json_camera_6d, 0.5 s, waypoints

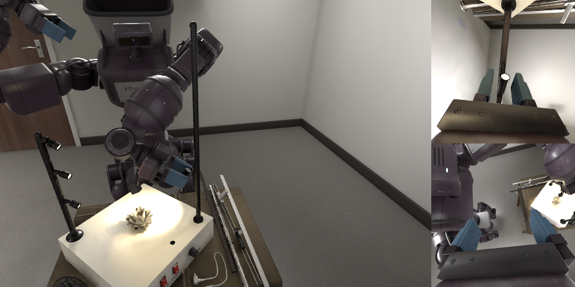R -471 -342 790, 77 50 40, 18 44 -88, 94. L -82 83 650, 87 47 15, 13 -51 85, 36. Camera 599, 0 -89 -46
{"right": {"position": [-0.471, -0.342, 0.790], "rotation": [0.613, -0.749, -0.251, 0.178, 0.440, -0.880], "gripper": 0.094}, "left": {"position": [-0.082, 0.083, 0.650], "rotation": [-0.477, 0.721, 0.502, 0.126, -0.510, 0.851], "gripper": 0.036}}

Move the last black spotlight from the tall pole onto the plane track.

{"right": {"position": [-0.471, -0.343, 0.790], "rotation": [0.613, -0.749, -0.251, 0.178, 0.440, -0.880], "gripper": 0.094}, "left": {"position": [-0.082, 0.083, 0.650], "rotation": [-0.477, 0.721, 0.503, 0.126, -0.510, 0.851], "gripper": 0.024}}
